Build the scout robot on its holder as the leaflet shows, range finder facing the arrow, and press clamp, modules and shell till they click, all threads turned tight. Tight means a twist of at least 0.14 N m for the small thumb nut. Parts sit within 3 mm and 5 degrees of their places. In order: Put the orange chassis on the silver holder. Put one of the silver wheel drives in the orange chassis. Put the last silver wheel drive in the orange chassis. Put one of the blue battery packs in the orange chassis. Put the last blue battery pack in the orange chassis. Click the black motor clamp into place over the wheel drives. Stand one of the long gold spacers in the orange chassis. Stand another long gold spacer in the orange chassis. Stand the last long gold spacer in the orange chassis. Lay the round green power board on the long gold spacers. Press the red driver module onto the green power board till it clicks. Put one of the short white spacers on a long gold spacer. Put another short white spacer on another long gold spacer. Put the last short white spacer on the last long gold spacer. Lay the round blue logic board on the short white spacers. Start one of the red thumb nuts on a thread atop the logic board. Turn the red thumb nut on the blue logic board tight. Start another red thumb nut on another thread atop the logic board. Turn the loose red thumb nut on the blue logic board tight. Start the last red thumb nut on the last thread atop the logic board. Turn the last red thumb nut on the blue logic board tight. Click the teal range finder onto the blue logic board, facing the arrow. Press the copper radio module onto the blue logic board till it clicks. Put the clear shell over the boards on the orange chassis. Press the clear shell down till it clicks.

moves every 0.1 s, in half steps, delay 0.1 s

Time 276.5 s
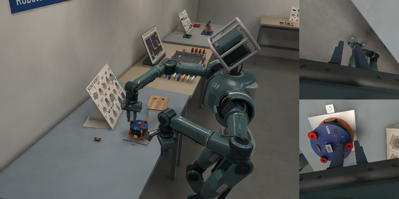C528 R483715588501600498400501504025e534649642 L523698489500600500477500597027e585648445

R500500500500388500500
R500500500500388500500
R500500500499386502500e500498500
R500500500497388501500
R500500500499388502500
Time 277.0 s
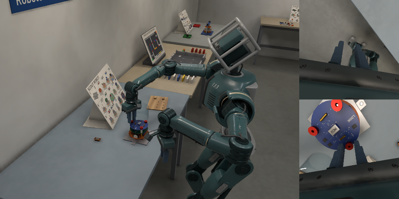C528 R483715588502600498444500417025e534650642 L523698489500600500477500597027e585649445

R500502500499388502500
R500500500499388502500
R500500500498388499500
R500500500500394500500
R500500500500432500500
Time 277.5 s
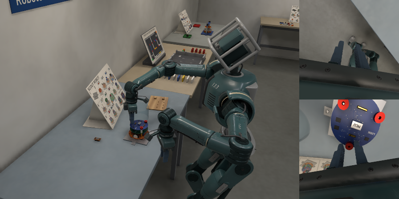C528 R482715588502600499539498408025e534652642 L523698489500600500477500597027e585649445

R501500498500474500500
hold
R500500500
R500500500500502500475
R500500500500508500500
R500500500500520500500
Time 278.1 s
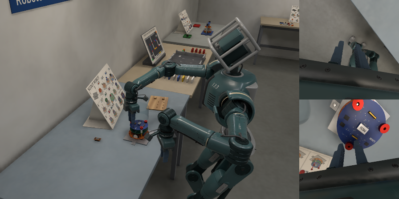C528 R483715588502600499549498413020e534652642 L523698489500600500477500597027e585649445

R500500500500556500500
R500500500501590498500
R500500500503608499500
R500500500503610499500
R500500500503610499500e501490498
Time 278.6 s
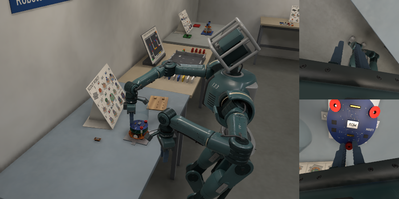C528 R483715588502600499484499401017e534651642 L523698489500600500477500597027e585649445

R500500500503610499500
R498500499503612499500
R498500499503610499500
R499500502503612499500
R499500502503612499500
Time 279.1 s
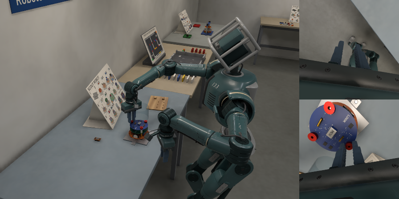C528 R482715588502600499408501460017e534650641 L523698489500600500477500597027e585648445

R499500502501612498500
R499500502501610498500e501486496
R499500502503610499500
R502500501503610499500
R502500501503612499500
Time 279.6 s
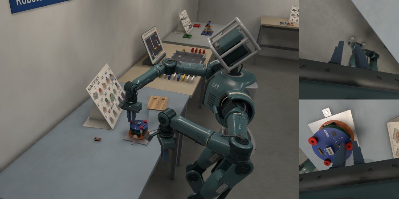C528 R482715588502600499417502556017e534647640 L523698489500600500477500597027e585649445

R501500503501612498500
R499500502501612498500
R501500503501610498500
R502500501504610498500
R502500501504610498500
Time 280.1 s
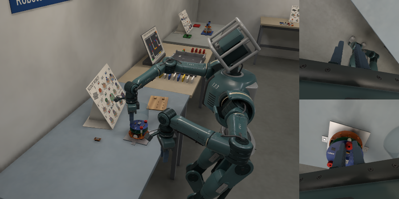C528 R482715588502600498503502600017e534645640 L523698489500600500477500597027e585649445

R502500501503612499500
R502500501503612499500
R502500501501610498500
R502500501502610497500
R502500501502610497500e502482489
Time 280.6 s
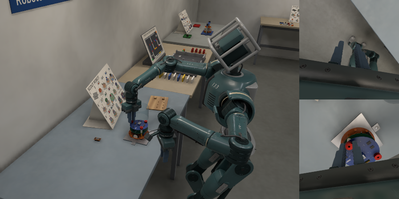C528 R483715588502600498586500552017e535643640 L523698489500600500477500597027e585649445

R502500501504612498500
R501500498504612498500
R501500498501604498500
R501500498501566498500
hold
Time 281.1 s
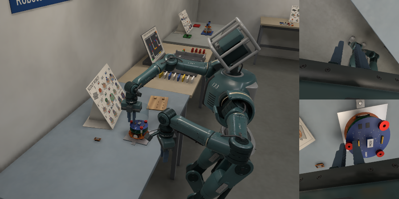C528 R483715588502600498592498460017e535640637 L523698489500600500477500597027e585648445

R500500500500504500500
hold
hold
R500500500500456500510
R500500500497410501508
R500500500497390501500
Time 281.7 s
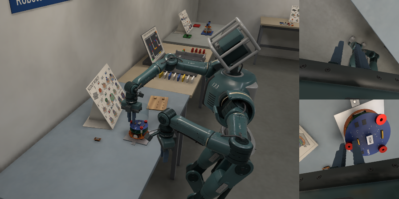C528 R483715588502600499597498475024e535641638 L523698489500600500477500597027e585648445

R500500500499390502500
R501500498499388502500
R501500498497388501500
R500500500497388501500
R499500502499388502500
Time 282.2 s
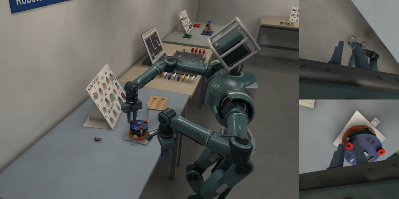C528 R483715588502600498572499569025e534644639 L523698489500600500477500597027e585648445

R500500500499390502500
R501500498499388502500
R500500500499388502500
R500500500498390499500
R500500500498390499500
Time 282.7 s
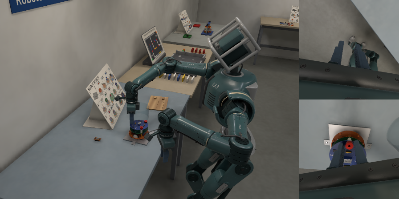C528 R483715588502600499480501598025e534647640 L523698489500600500477500597027e585648445

R500500500497388501500
R500502500499388502500
R500500500499388502500
R500500500497388501500
R500500500497390501500
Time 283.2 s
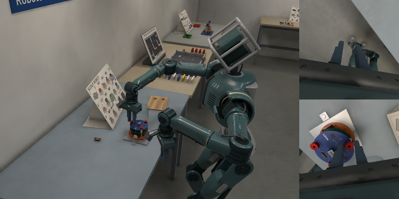C528 R483715588502600499407502536025e534649641 L523698489500600500477500597027e585648445

R500502500497390501500
R500500500499388502500
R500500500499388502500
R500500500498388499500
R500500500498390499500e501498498
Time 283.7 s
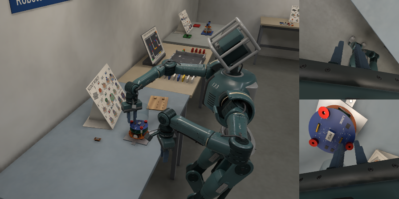C528 R483715588502600499420501440025e534651642 L523698489500600500477500597027e585648445

R500500500497388501500
R500500500499388502500
R500500500499388502500
R500500500497388501500
R500500500498396499500
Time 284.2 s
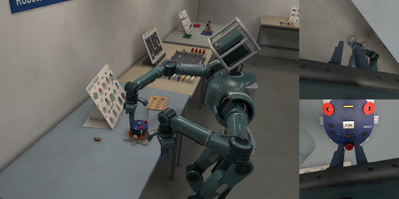C528 R483715588502600499508498400025e534651642 L523698489500600500477500597027e585649445

R499500502500434500500
R500500500500474500500
R500500500
hold
R501500498500502500475
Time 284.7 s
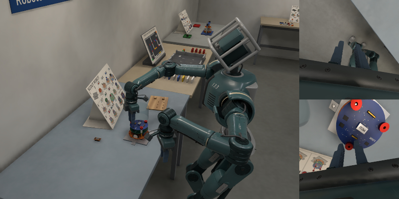C528 R483715588502600499546498411025e534652642 L523698489500600500477500597027e585649445

R500500500500508500500
R500500500500522500500
R501500498502558501500
R499500497503592499500
R498500499503610499500
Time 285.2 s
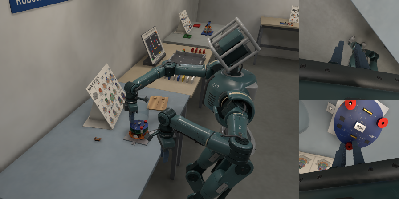C528 R483715588502600499518499402017e534652641 L523698489500600500477500597027e585649445

R498500499501614498500
R500500500503614499500
R500500500503614499500
R499500502503616499500e499486494
R499500502503616499500
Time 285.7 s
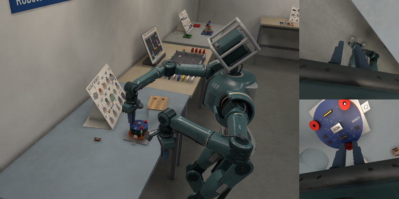C528 R483715587502600499425501433017e534650641 L523698489500600500477500597027e585649445

R497500501503614499500
R497500501503614499500
R499500502503616499500
R499500502503616499500
R499500502501616498500
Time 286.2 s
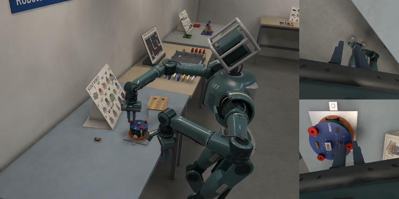C528 R482715588502600499405502531017e534648640 L523698489500600500477500597027e585649445

R499500502501616498500
R499500502504614498500
R501500503504614498500
R501500503503616499500
R501500503503616499500
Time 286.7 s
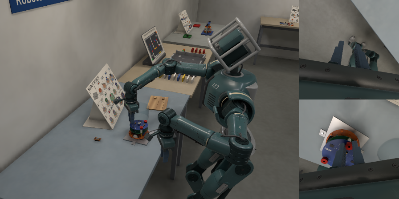C528 R482715588502600498478502598017e534647640 L523698489500600500477500597027e585649445

R501500503503614499500e501484496
R501500503503616499500
R502500501503616499500
R502500501501608498500
R502500501501570498500
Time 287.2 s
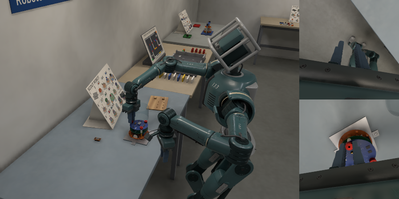C528 R482716588502600498572500569017e534644640 L523698489500600500477500597027e585648445

R500500500501530498500
hold
hold
R500500500500502500510
R500500500500502500507
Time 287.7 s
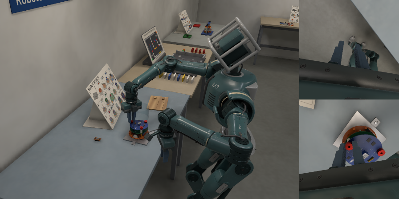C528 R482716588502600498585499552018e535644639 L523698489500600500477500597027e585649445

hold
hold
hold
hold
R500484500
R500468500
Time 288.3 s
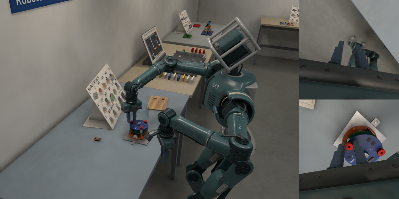C528 R482715588502600498586499552024e535643639 L523698489500600500477500597027e585649445

R500460500
R500464500
R500478500
R500492500
hold
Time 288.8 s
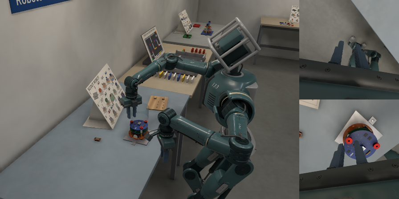C528 R483707588502600498586499552024e535639640 L523698489500600500477500597027e585649445

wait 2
B501496506
B502491516
B504484528
B506479539
B507474548
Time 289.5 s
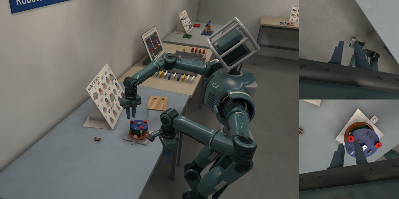C528 R481707585502600498582499557024e530639639 L527698488500600500471500596027e593649449

B509470556
B510466561
B510464565
B510464565
B510466564
